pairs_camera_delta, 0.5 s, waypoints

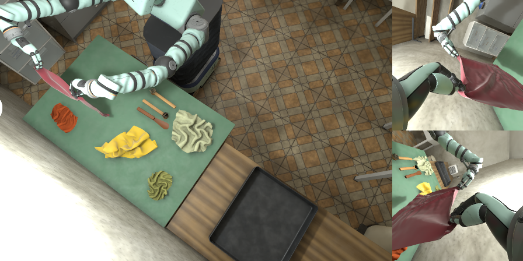R -621 -254 1016, -1 71 70, 78 44 -44, 0, tips 14 36 105, 18 44 105, 4 41 106. L -447 -136 985, -47 41 78, 80 58 17, 0, tips 11 -46 101, 17 -35 102, 2 -43 108. Base. Camera 1245, -1 -25 -97

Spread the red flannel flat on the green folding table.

R: position x=+2 y=-2 z=-3 rotation rx=-0.1 ry=-0.1 rz=+0.0 thumb thumb_x=+3 thumb_y=+34 thumb_z=-20 index index_x=-2 index_y=-23 index_z=-13 middle middle_x=+1 middle_y=-13 middle_z=-8 | L: position x=+2 y=-2 z=-2 rotation rx=-0.1 ry=-0.1 rz=+0.0 thumb thumb_x=+6 thumb_y=-23 thumb_z=-15 index index_x=-2 index_y=+13 index_z=-8 middle middle_x=+3 middle_y=+17 middle_z=-10 | base forward=+0 left=+0 turn_left=+0.0
